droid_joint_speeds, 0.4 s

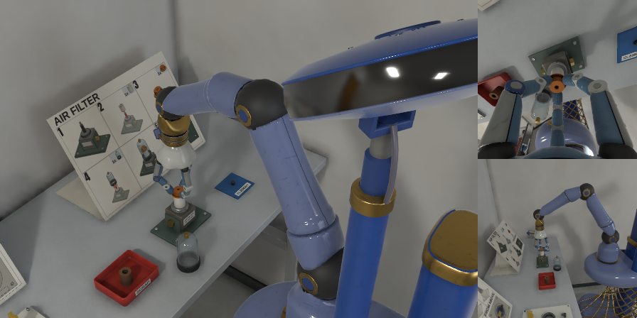R joints 10 26 -3 96 3 58 126, 523 -98 122, 0 1 -100, -77 -64 -1, 22, tips 0 -18 146, 17 9 146, -17 10 146. Torso joints 460. Base. Camera -275 736 1138, 46 -63 -63, -81 -59 0

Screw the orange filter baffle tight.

[-0.29, 0.03, -0.38, -0.01, 0.20, 0.02, 1.51, 0.95, 0.000, 0.000, 0.000, 0.000, 0.000, 0.000, 0.000, 0.000, 0.000, 0.000, 0.000, 0.000, 0.000]
